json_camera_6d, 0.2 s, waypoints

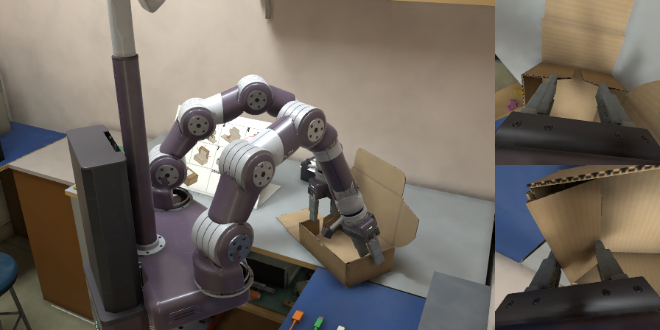R 337 247 1342, 40 85 34, -43 -15 89, 54. L 232 149 1494, 0 90 44, 90 -20 40, 64. Camera 874, -1 -90 -44
{"right": {"position": [0.337, 0.247, 1.342], "rotation": [-0.806, 0.505, -0.309, -0.435, -0.150, 0.888], "gripper": 0.054}, "left": {"position": [0.232, 0.149, 1.494], "rotation": [-0.444, -0.396, 0.804, 0.896, -0.200, 0.396], "gripper": 0.064}}

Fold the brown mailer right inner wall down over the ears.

{"right": {"position": [0.338, 0.249, 1.341], "rotation": [-0.807, 0.505, -0.307, -0.433, -0.152, 0.889], "gripper": 0.054}, "left": {"position": [0.231, 0.153, 1.496], "rotation": [-0.443, -0.396, 0.804, 0.896, -0.197, 0.397], "gripper": 0.064}}
